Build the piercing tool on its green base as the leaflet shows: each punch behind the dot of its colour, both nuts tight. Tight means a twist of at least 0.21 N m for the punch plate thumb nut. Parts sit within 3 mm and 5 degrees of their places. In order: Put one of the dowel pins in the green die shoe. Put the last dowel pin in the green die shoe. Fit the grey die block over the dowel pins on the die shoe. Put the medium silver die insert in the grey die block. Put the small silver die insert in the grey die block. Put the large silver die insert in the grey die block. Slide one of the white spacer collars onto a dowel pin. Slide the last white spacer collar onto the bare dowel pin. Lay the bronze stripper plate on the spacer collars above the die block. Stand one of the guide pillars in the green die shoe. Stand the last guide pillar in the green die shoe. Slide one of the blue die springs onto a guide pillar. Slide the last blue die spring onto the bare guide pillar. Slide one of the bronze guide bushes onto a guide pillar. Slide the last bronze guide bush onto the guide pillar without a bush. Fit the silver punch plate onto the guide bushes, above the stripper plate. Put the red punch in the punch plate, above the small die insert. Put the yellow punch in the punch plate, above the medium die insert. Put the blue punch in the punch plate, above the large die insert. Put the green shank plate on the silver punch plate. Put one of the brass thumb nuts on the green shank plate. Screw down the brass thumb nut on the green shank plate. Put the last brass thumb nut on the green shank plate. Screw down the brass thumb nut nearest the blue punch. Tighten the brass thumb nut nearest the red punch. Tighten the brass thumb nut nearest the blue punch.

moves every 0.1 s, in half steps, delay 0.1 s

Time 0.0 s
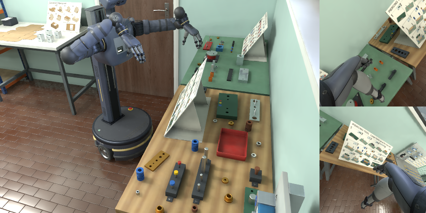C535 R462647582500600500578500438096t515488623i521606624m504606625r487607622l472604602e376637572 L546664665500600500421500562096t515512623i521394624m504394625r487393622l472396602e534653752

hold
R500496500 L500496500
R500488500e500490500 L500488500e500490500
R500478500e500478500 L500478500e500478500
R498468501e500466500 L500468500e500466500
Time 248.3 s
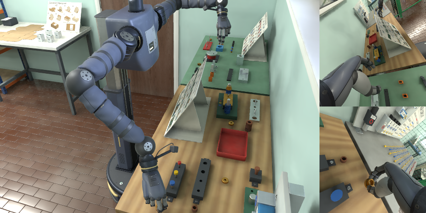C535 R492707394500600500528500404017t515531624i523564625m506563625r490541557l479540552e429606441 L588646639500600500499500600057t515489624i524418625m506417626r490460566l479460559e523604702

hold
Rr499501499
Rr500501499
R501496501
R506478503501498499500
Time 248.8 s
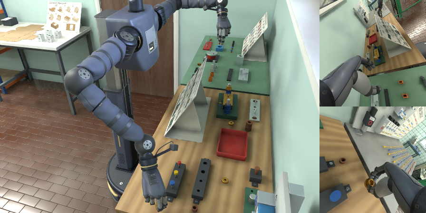C535 R492706394500600500528500404017t515531624i523564625m506563626r490542556l478541551e428605441 L588646639500600500499500600057t515489624i524418625m506417626r490460566l479460559e523604702

R515460507500494500500
R542460517500484500500
R575470531500472500500
R590480535500466500500
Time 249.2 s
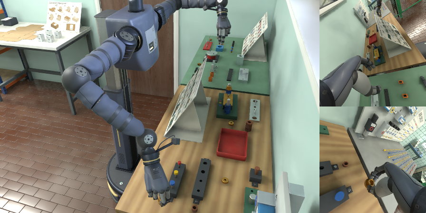C535 R496699396500600500533500406017t515531624i523564625m506563626r490543556l478541551e426604442 L588646639500600500499500600057t515489624i524418625m506417626r490460566l479460559e523604702

R596486538500464500500
R593488541500464500500
R589488542500464500500
R584488543500464500500
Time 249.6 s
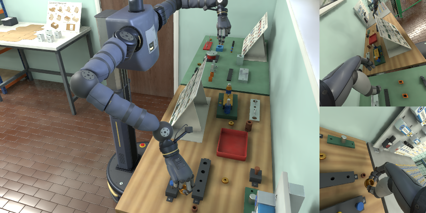C535 R517696404500600500557500418017t515531624i523564625m506563626r490543556l478541551e434608440 L588646639500600500499500600057t515489624i524418625m506417626r490460566l479460559e523604702

R582486546501464499500
R580488548501464499500e543510492
R577488548499464499500e547508493
R573486552499464499500
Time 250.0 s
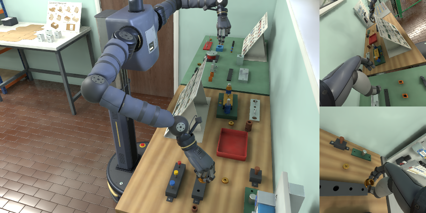C535 R535693414500600501578501437017t515531624i523564625m506563626r490543556l478541551e443611438 L588646639500600500499500600057t515489624i524418625m506417626r490460566l479460559e523604702

R570488554500464500500
R567488554500464500500
R564488557501464499500
R560486561501464499500
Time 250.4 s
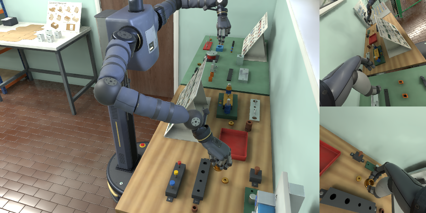C535 R551691426500600500592500461017t515531624i523564625m506563626r490543556l478541551e453614437 L588646639500600500499500600057t515489624i524418625m506417626r490460566l479460559e523604702

R557486561500464500500
R552488564500464500500
R550488566500464500500e547500505
R546488567500464500500e548498506
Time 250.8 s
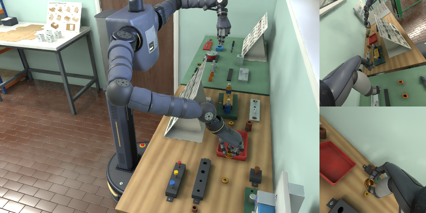C535 R564688440500600500599500488017t515531624i523564625m506563626r490543556l478541551e463615438 L588646639500600500499500600057t515489624i524418625m506417626r490460566l479460559e523604702

R543488570500464500500
R540488573500464500500
R537486575501464499500
R533486577501464499500
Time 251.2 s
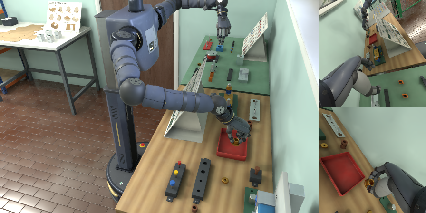C535 R574685455499600500599501515017t515531624i523564625m506563626r490543556l478541551e474616439 L588646639500600500499500600057t515489624i524418625m506417626r490460566l479460559e523604702

R529490578500464500500
R529488581500464500500e551502518
R525488582500464500500e549502519
R522486585501464499500e548504520
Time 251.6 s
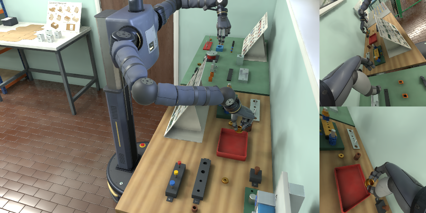C535 R581683473500600500591500542017t515531624i523564625m506563626r490543556l478541551e484617443 L588646639500600500499500600057t515489624i524418625m506417626r490460566l479460559e523604702

R516488588501464499500
R513488588500464500500
R510488591500464500500
R510486593500464500500
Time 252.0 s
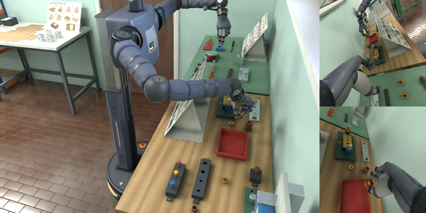C535 R584681489500600500578500563017t515531624i523564625m506563626r490543556l478541551e495619448 L588646639500600500499500600057t515489624i524418625m506417626r490460566l479460559e523604702

R506488595500464500500e549502533
R502488596500464500500e548498534
R499486599500464500500e550500540
R496488602501464501500e553500546
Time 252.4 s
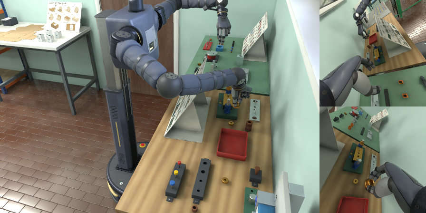C535 R586678513500600500554500584017t515531624i523564625m506563626r490543556l478541551e506619455 L588646639500600500499500600057t515489624i524418625m506417626r490460566l479460559e523604702

R496492599503466500500
R493510588500468500500
R495530572500474500500
R497538542501486499500
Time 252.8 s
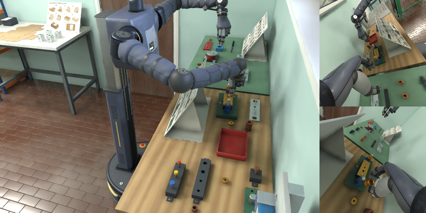C535 R585677534500600500531500595017t515531624i523564625m506563626r490543556l478541551e516621465 L588646640500600500499500600057t515489624i524418625m506417626r490460566l479460559e523604702

R498536516
R499522501500498500500i500494498
R499508499
hold
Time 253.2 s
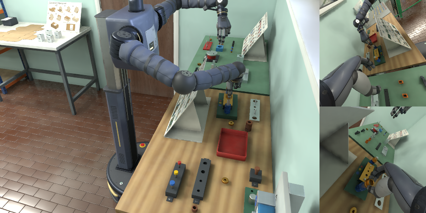C535 R585684540500600500524500597017t515531624i524564625m506563626r490543556l478541551e519625470 L588646639500600500499500600057t515489624i524418625m506417626r490460566l479460559e523604702

hold
hold
hold
R500502497500502500500
